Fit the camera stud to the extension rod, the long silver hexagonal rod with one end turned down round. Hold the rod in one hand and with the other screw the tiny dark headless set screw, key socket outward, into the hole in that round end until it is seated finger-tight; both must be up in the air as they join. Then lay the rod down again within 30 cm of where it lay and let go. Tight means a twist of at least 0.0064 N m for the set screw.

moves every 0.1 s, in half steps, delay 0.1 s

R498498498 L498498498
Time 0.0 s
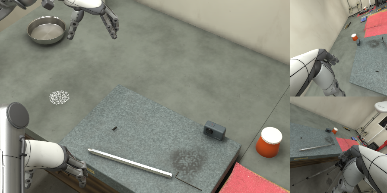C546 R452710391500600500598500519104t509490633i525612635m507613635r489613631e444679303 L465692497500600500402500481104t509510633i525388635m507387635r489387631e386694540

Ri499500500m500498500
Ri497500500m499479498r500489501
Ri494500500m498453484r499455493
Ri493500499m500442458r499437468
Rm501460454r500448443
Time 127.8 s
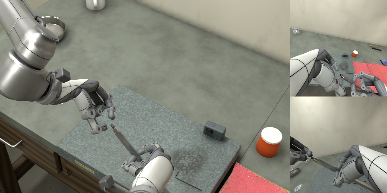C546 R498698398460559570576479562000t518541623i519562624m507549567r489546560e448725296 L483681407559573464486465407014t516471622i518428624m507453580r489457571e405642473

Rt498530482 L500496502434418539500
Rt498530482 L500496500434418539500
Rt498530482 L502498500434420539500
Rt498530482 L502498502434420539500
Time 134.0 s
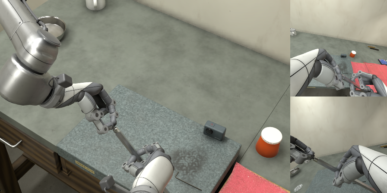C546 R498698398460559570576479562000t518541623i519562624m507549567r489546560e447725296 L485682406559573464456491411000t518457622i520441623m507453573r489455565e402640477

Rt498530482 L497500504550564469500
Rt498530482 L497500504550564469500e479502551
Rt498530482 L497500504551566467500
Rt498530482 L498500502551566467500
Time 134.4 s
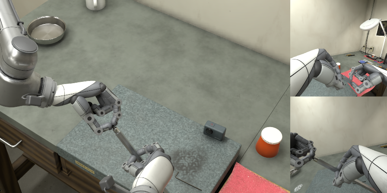C546 R498698398460559570576479562000t518541623i519562624m507549567r489546560e448725296 L485682407559573465424534444000t518457622i520441623m507453573r489455565e396640488

Rt498530482 L498500502550564469500
Rt498530482 L498500502550564469500e484518554
Rt498530482 L500500502551566467500
Rt498530482 L500500502551566467500
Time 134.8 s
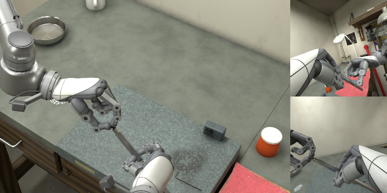C546 R498698398460559570576479562000t518541623i519562624m507549567r489546560e447725296 L485682407559573465422563501000t518457622i520441623m507453573r489455565e392643499

Rt498530482 L499500504550566469500e477494516
Rt498530482 L500500502550564469500
Rt498530482 L500496500548562470500
Rt498530482 L500496500543556473500
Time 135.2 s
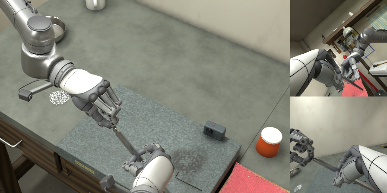C546 R498698399460559570576479562000t518541623i519562624m507549567r489546560e447725296 L485682407559572465452567557000t518457622i520441623m507453573r489455565e385637497

Rt498530482 L500498500536546478500
Rt498530482 L500500502530536483500
Rt498530482 L501500504521526487500
Rt498530482 L500498502512516492500
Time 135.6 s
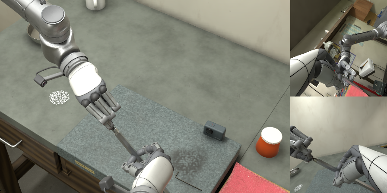C546 R498698398460559570576479562000t518541623i519562624m507549567r489546560e448725296 L485682407559572464484554583000t518457622i520441623m507453573r489455565e384632489

Rt498530482 L500498502507508497500
Rt498530482
Rt498530482
Rt498530482
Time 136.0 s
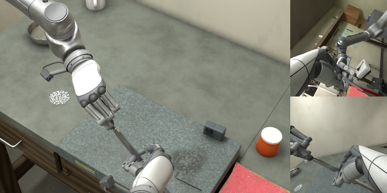C546 R498698398460559570576479562000t518541623i519562624m507549567r489546560e447725296 L485682407559573464490550586000t518457622i520441623m507453573r489455565e384632488

Rt498530482
Rt498530482 Lt500498499i500501499
Rt498530482 Lt500501500i500499500
Rt498530482
Rt498530482 Lt500501500
Rt498530482 Lt500501500i500499500
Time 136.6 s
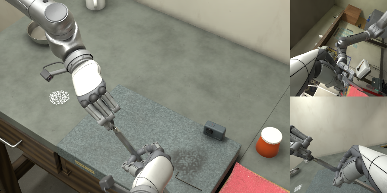C546 R498698398460559570576479562000t518541623i519562624m507549567r489546560e447725296 L486682407559573464489551586000t518458622i520440623m507453573r489455565e384632488

Rt498530482 Lt500502500i500498500
Rt498530482 Lt499506500i499494500m500500501r500500501
Rt498530482 Lt498511500i498491500m500500504r500501503
Rt498530482 L496498501i498490500m500500505r500501505
Rt498530482 Lm500500502
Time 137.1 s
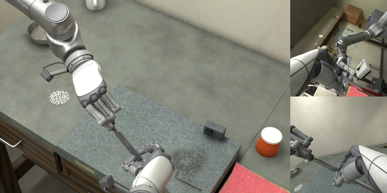C546 R498698398460559570576479562000t518541623i519562624m507549567r489546560e447725296 L486682407559573464489551586010t517468622i518431623m507453576r489456568e384632488

Rt498530482 Lm499500502r500500503
Rt498530482 Lt500501501m499500503
Rt498530482
Rt498530482 Lm500500502
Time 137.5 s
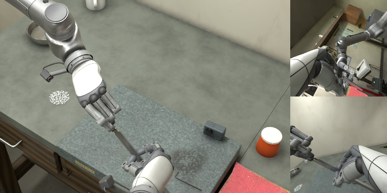C546 R498698398460559570576479562000t518541623i519562624m507549567r489546560e447725296 L485682407559573464489551586014t516470622i518427623m506453579r489456571e384632488

Rt498530482 L495496503498496502500
Rt498530482 L493494505493492505500
Rt498530482 L491492504484482509500
Rt498530482 L491492504473468513500
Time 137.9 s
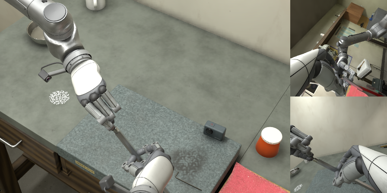C546 R498698398460559570576479562000t518541623i519562624m507549567r489546560e447725296 L485681407558573464482555582014t516470623i518427623m507453580r489456571e383632489

Rt498530482 L493492503462452521500
Rt498530482 L493496503452440530500
Rt498530482 L493498503445432535500e544568569
Rt498530482 L495500507438424538500e552558540
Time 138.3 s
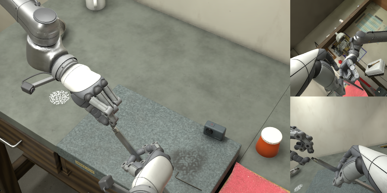C546 R498698398460559570576479562000t518541623i519562624m507549567r489546560e447725296 L484681407558573464442568545014t516470623i518427623m507453580r489456571e386640501

Rt498530482 L497496504434420537500e544526492
Rt498530482 L496496499436420537500
Rt498530482 L495498495436420539500
Rt498530482 L496498497436418539500
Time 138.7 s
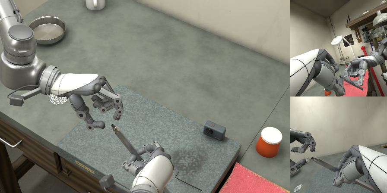C546 R498698399460559570576479562000t518541623i519562624m507549567r489546560e448725296 L484681408558573463418551474014t516470623i518427623m507453580r489456571e394642496

Rt498530482 L498498500438418540500e532482416
Rt498530482 L498498500438418540500
Rt498530482 L498496498436418539500
Rt498530482 L498496498436418539500
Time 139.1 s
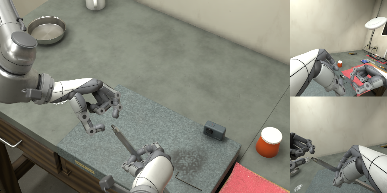C546 R498698398460559570576479562000t518541623i519562624m507549567r489546560e448725296 L483681407558572463444503417014t516470623i518427623m507453580r489456571e400640481

Rt498530482 L500498500436418539500
Rt497530482 L500498500436420539500
Rt497530482 L502496500436420539500
Rt497530482 L502496500436420539500
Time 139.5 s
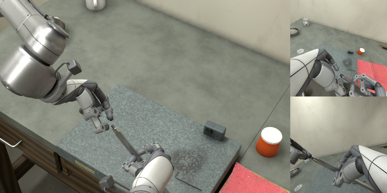C546 R498698398460559570576479562000t518541623i519562624m507549567r489546560e448725296 L483681407559573464503454412014t516470623i518427623m507453580r489456571e408644471

Rt497530482 L502496500434418539500
Rt497530482 L502498502434418539500
Rt497530482 L502498502434420539500
Rt497530482 L502498502434420539500e531544520
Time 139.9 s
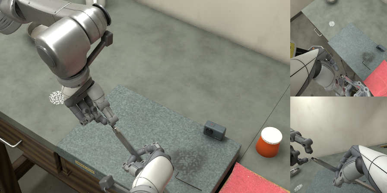C546 R498698398460559570576479562000t518541623i519562624m507549567r489546560e447725296 L483681407559573464561431460014t516470623i518427623m507453580r489456571e415653471

Rt497530482 L502498502434420539500
Rt497530482 L501498504434418539500
Rt497530482 L501498504434418539500
Rt497530482 L501498504434420539500
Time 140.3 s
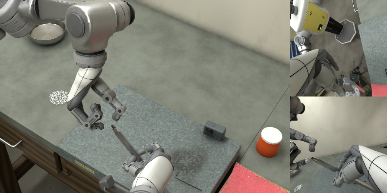C546 R498698398460559570576479562000t518541623i519562624m507549567r489546560e447725296 L484680407559573465581450532014t516470623i518427623m507453580r489456571e418661482

Rt497530482 L502500502432418538500
Rt497530482 L502500502432418538500
Rt497530482 L500500502434422537500
Rt497530482 L502500502437426535500
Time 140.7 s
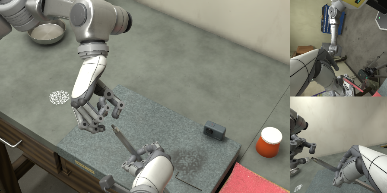C546 R498698399460559570576479562000t518541623i519562624m507549567r489546560e447725296 L484681407559573465553498585014t516470623i518427623m507453580r489456571e415671502

Rt497530482 L504504501446436531500e468524565
Rt497530482 L504506499455448524500
Rt497530482 L505504497467462516500
Rt497530482 L504504499480474511500
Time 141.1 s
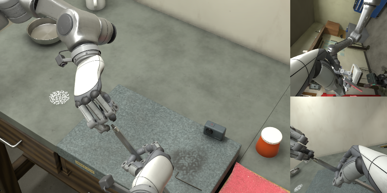C546 R498698399460559570576479562000t518541623i519562624m507549567r489546560e447725296 L485681407558573464514534593014t516470623i518427623m507453580r489456571e409673512

Rt497530482 L502504498489486504500
Rt497530482
Rt497530482
Rt497530482 L498498502500500500500
